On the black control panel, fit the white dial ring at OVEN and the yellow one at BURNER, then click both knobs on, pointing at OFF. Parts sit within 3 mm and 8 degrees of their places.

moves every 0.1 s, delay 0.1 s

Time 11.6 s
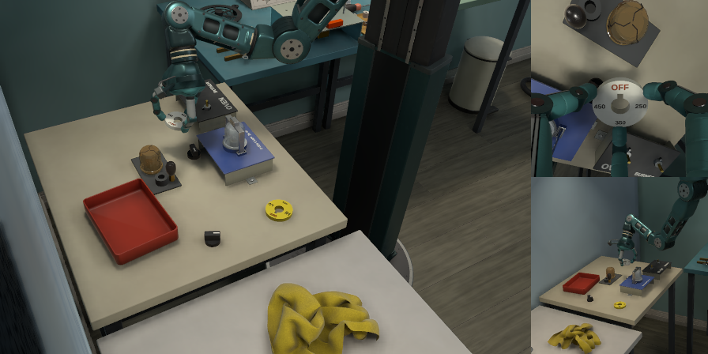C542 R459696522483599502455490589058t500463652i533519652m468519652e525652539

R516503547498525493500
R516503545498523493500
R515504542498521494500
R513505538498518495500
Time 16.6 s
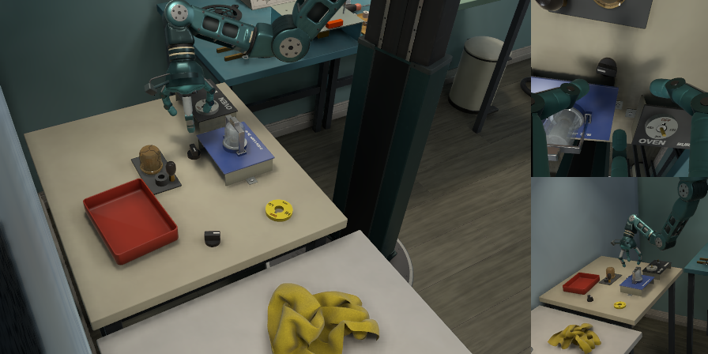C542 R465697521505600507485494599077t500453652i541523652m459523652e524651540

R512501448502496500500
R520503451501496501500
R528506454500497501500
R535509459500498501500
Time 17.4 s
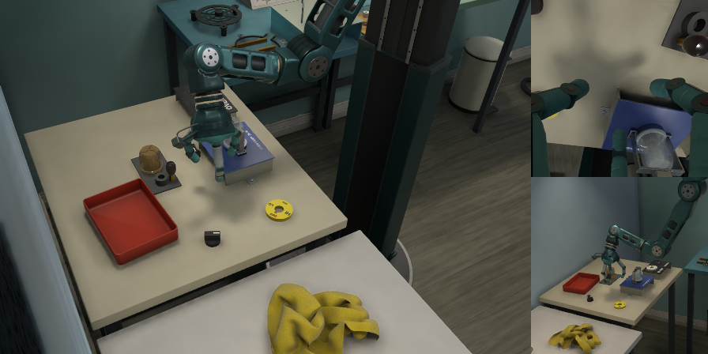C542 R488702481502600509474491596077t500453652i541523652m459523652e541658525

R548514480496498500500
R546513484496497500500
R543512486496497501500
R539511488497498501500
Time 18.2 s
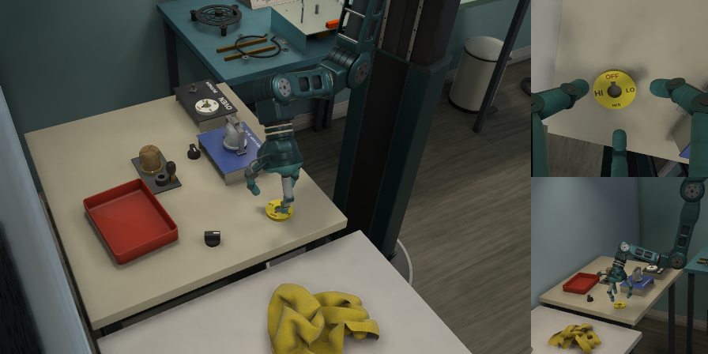C542 R520711470499600501468499595077t500453652i541523652m459523652e560664533

hold
hold
R500505500
R500510500500499500500
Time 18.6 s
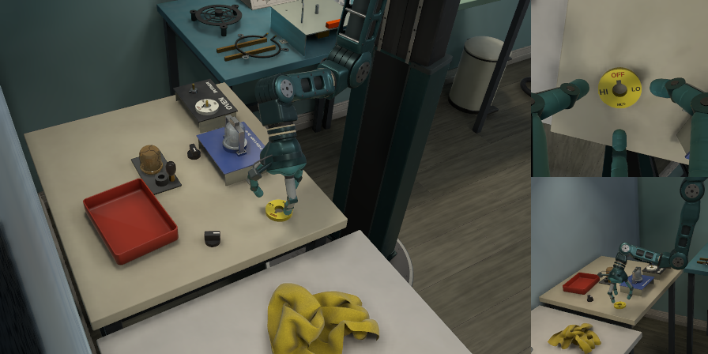C542 R521711469500600500468500595077t500453652i541523652m459523652e560664533

R500514501
R500515501
R500515500
R500514500
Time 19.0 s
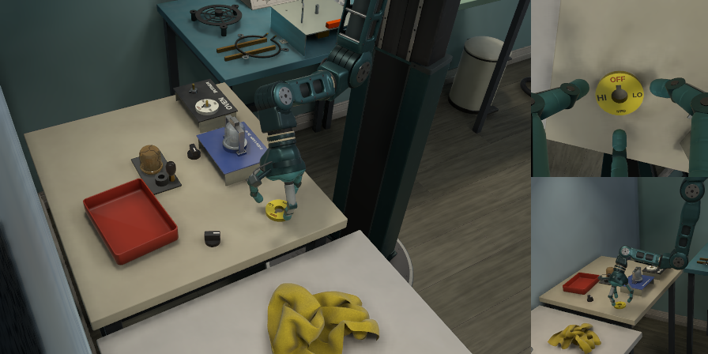C542 R521717469500600500467500594077t500453652i541523652m459523652e561664534

R500511500
R500508500
hold
R500501500
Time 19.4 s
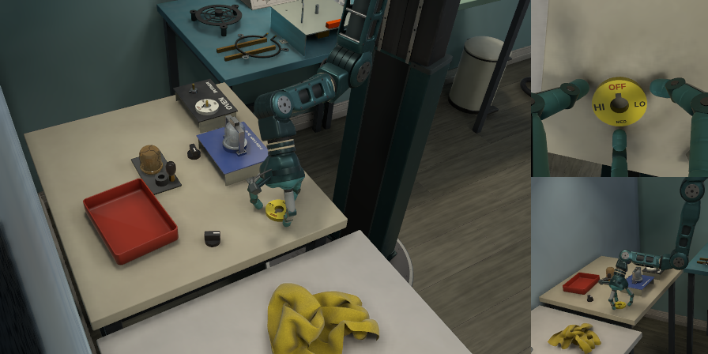C542 R521721469500600500467500594077t500453652i540523652m459524652e561664534

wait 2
Rt500505500i495497500m505497500
Rt500511500i491495500m510494500
R500501500500499500500t500512500i490494500
Rt500512500i490494500m510494500
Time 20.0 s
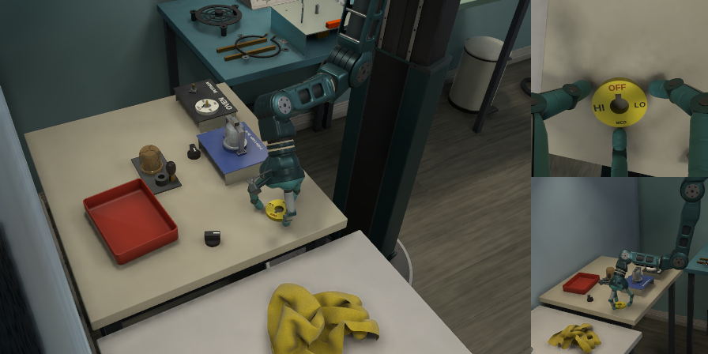C542 R521721469500600500467500594069t500458652i537522652m462522652e561664534

Rt500503500i497498500
Rt500502499i496498499m504498499
Rt500505498i492495498m508495498
Rt500508498i490494497m510494497
hold
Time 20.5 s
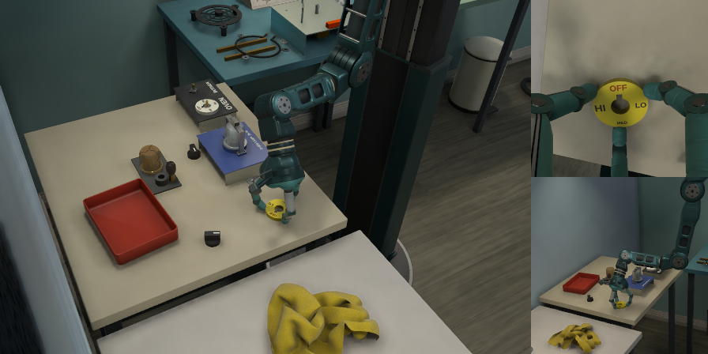C542 R521721469500600500466500594058t500464652i533519652m467519652e561664533

Rt500507498
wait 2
R500498500
R500494500
R500487500
R499482501
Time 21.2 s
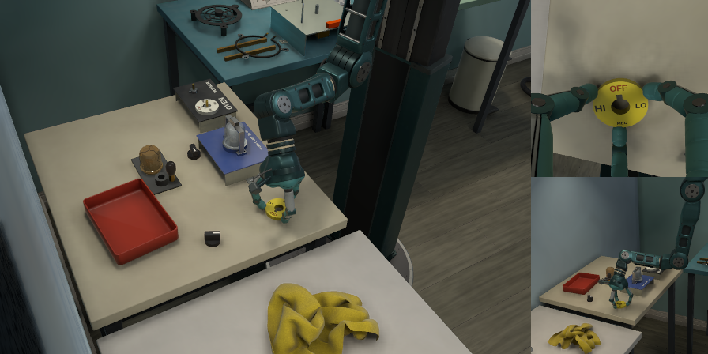C542 R521720469500600500466500594058t500464652i533519652m467519652e561664534

R491480503501502500500
R481481506502503500500
R471482509503503499500
R465482512503504499500
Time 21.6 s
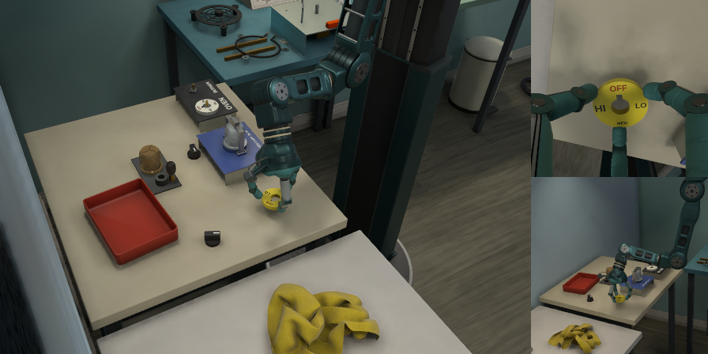C542 R517713471500600501468499595058t500464652i533519652m467519652e559663532

R460483515503505499500
R458483518503505498500
R456483521503505498500
R455483523503505498500
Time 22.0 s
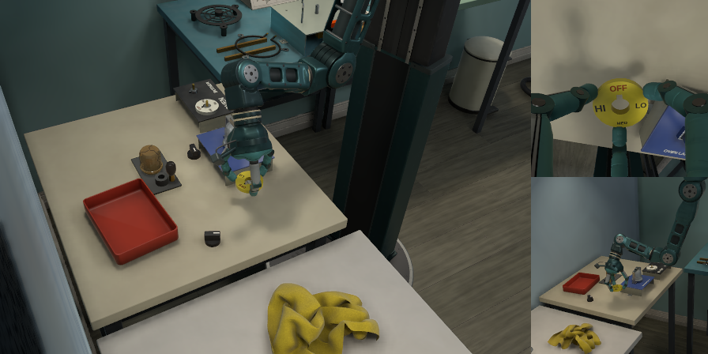C542 R501705477503600505475496597058t500464652i533519652m467519652e548661528

R455485526503505498500
R457486528502505499500
R459487532502505499500
R463488536502505499500
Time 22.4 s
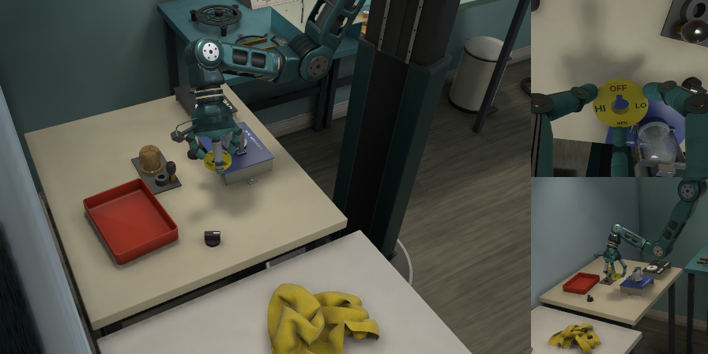C542 R480698490506599508483493598058t500464652i533519652m467519652e531654528

R469491540501505499500
R475494544500504499500
R479495549499504500500
R483497551499504500500
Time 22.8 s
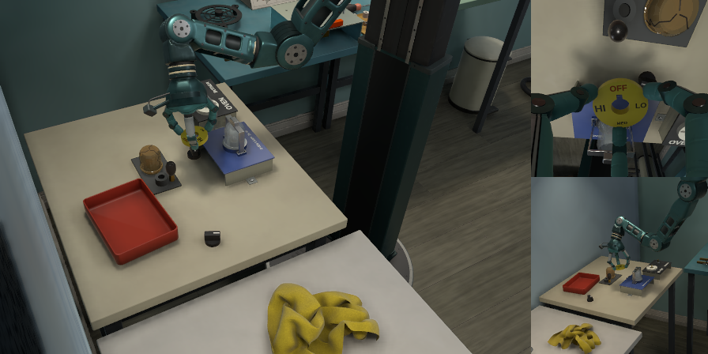C542 R468695505509599509489492599058t500464652i533519652m467519652e524650533

R488498554499504500500
R490499555499504501500
R492500555499505501500
R495501554499505501500
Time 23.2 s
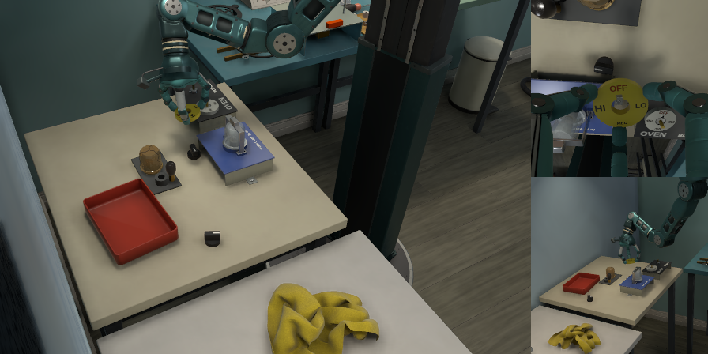C542 R462694528509599506495495600058t500464652i533519652m467519652e521649543

R497502554499504502500
R498503554499504503500
R499504551500505503500
R499504548500505503500
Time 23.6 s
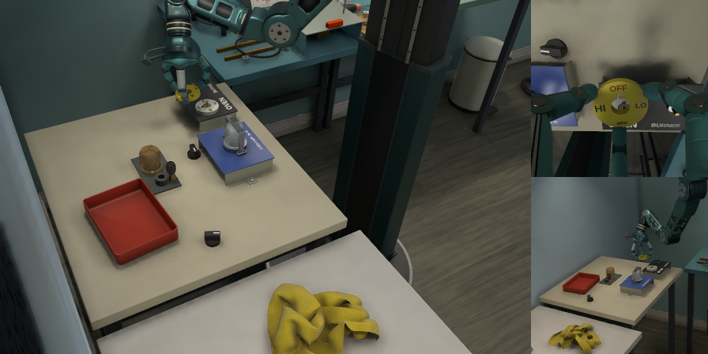C542 R461695551506600503502497600058t500464652i533519652m467519652e521648554

R500506544499504503500
R501507539499504503500
R502509532500504503500
R502510524500503503500
